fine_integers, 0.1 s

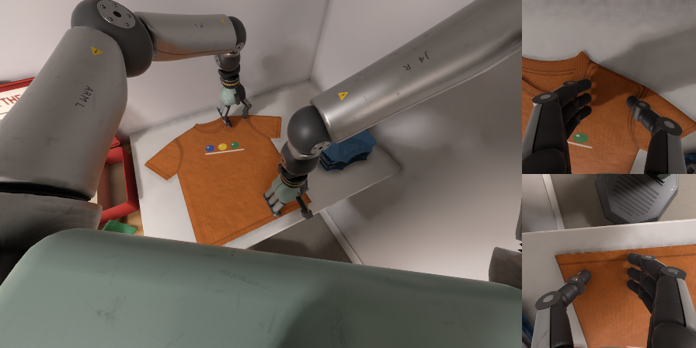R 341 -41 24, -1 0 -100, -54 84 1, 54, tips 0 -36 145, 23 35 146, 0 35 146, -23 35 146. L 681 179 25, -2 0 -100, 54 -84 -1, 52, tips 0 36 145, 23 -34 146, 0 -34 146, -23 -34 146. Base. Camera 122 9 550, 50 6 -86, 12 -99 0
34119,-4071,2421,8790,-30096,-75,5351,0,-3647,14502,2303,3474,14633,0,3475,14633,-2303,3475,14633,68059,17917,2524,-30081,-8790,234,5231,0,3592,14506,2303,-3409,14645,0,-3409,14645,-2303,-3409,14645,0,0,0

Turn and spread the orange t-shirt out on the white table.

34119,-4054,2250,8791,-30090,-79,5346,0,-3543,14499,2303,3507,14636,0,3507,14636,-2303,3507,14636,68118,17921,2151,-30082,-8788,237,5280,0,3556,14501,2303,-3485,14641,0,-3485,14641,-2303,-3485,14641,-8,1,-1
